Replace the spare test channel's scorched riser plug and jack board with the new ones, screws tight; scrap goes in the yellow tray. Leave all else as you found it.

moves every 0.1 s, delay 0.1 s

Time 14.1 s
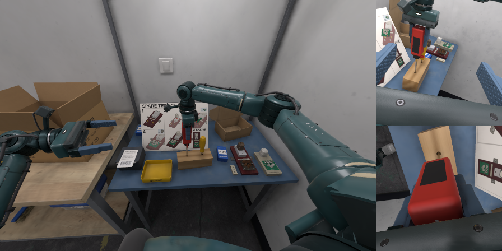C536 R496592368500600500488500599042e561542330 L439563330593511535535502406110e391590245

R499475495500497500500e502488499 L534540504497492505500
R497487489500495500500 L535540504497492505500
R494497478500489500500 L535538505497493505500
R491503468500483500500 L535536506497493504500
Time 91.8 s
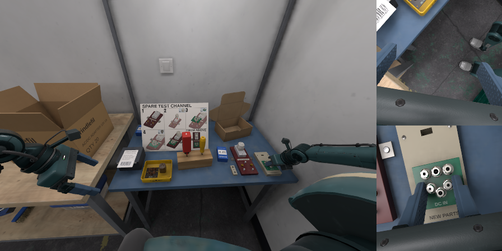C536 R610641361499590543600500504035e621542282 L422592311539589524553500415110e375575234

R477483500
R459487500
R445491499
R443496499
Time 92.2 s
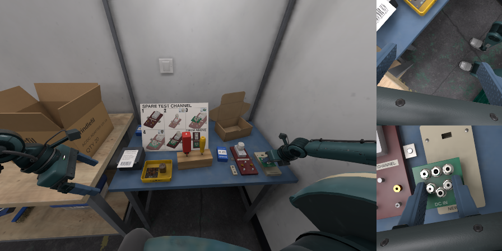C536 R600634361499590544600500504035e622540280 L422592311539589524553500415110e374575234

R450501499
R466508499
R483513500
R494510500
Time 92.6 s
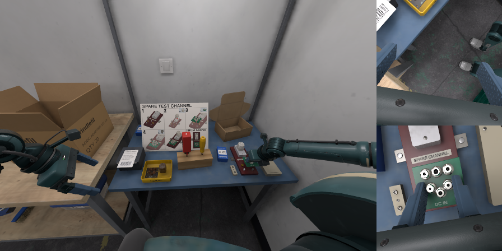C536 R579634360499590544600499504035e619544287 L422592311539589524553500415110e375575234

hold
hold
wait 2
R501501500
R501503500
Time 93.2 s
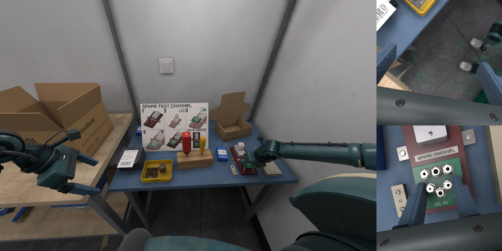C536 R578636360498590544600500504035e618546288 L422592311539589524553500415110e375575234

R501505500499500499500
R500506500
R500506500
R500505499
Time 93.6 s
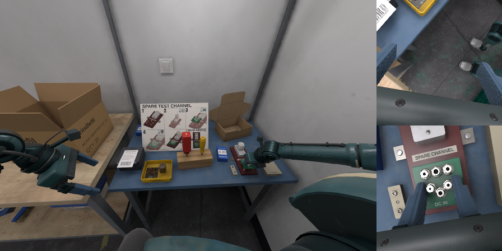C536 R578638360499590543600499504035e618547289 L422592311539589524553500415110e375575234

R500505499
R500505500
R500504500
R500502500
